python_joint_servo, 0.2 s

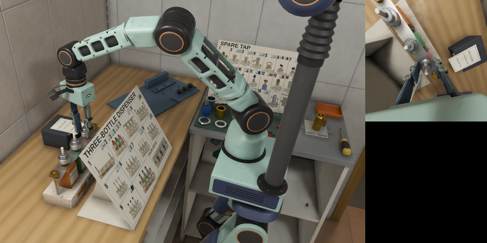R joints -32 40 -31 84 21 63 100, 576 108 1012, -1 -1 -100, 97 -23 -1, 39. Torso joints 391. Base. Camera -11 902 1722, 23 -79 -57, -95 -32 7
arm.servo_j([-0.553, 0.692, -0.544, 1.462, 0.375, 1.104, 1.744])
arm.gripper.move(0.039)
torso.move(0.391)
base.move(0.000, 0.000, 0.000)

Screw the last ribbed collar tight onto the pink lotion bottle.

arm.servo_j([-0.574, 0.670, -0.547, 1.499, 0.373, 1.081, 1.753])
